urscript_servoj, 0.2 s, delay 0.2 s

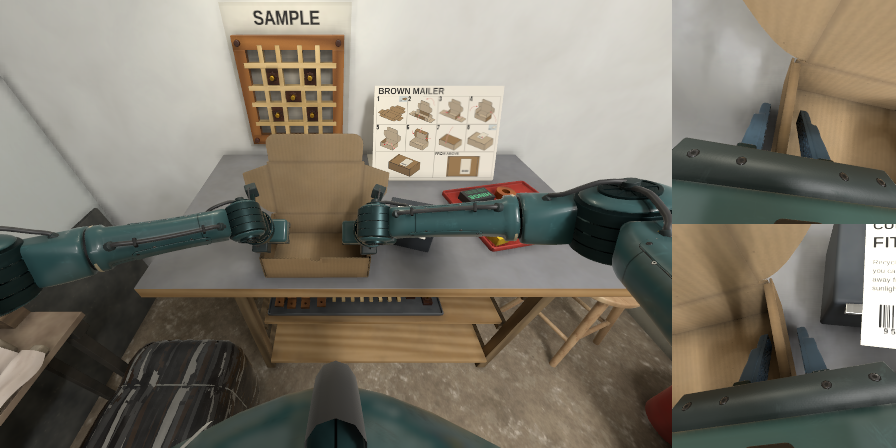R joints 83 23 -107 92 42 -65 88, 575 -70 883, 61 -1 -79, -1 -100 0, 34. L joints 71 38 -90 97 38 -65 71, 579 158 882, 60 0 -80, -1 -100 -1, 34. Torso joints 416. Base. Head 0 42. Camera 113 0 1351, 74 0 -67, 0 -100 0
servoj([1.4430, 0.3946, -1.8588, 1.6075, 0.7329, -1.1302, 1.5375]) # right
rq_move(177) # right
servoj([1.2366, 0.6641, -1.5764, 1.6924, 0.6659, -1.1267, 1.2411]) # left
rq_move(175) # left
set_torso([0.416])
set_base([0.000, 0.000, 0.0000])
set_head([-0.0006, 0.7347])

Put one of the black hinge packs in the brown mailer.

servoj([1.4888, 0.4148, -1.8253, 1.6549, 0.7808, -1.1757, 1.5111]) # right
servoj([1.2711, 0.6786, -1.5521, 1.7286, 0.7070, -1.1701, 1.2210]) # left
set_base([0.000, 0.000, -0.0002])
